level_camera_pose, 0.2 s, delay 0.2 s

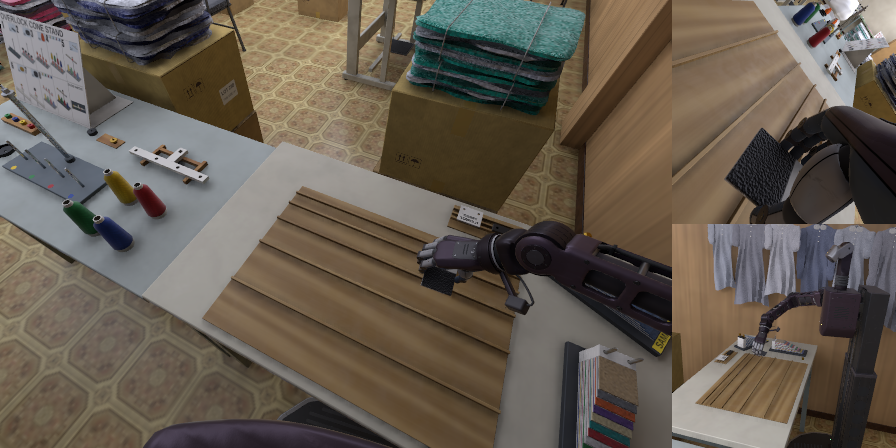R 205 541 269, 5 99 13, -93 -1 37, 54, tips 13 8 105, 18 74 105, 3 75 105, -11 74 102, -23 71 91. Base. Head 15 54. Camera 1435, 0 81 58, 100 0 0
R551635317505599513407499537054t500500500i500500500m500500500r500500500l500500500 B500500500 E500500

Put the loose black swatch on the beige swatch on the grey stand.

R575634304503599510408499539039t500512499i500493500m500497499r500498500
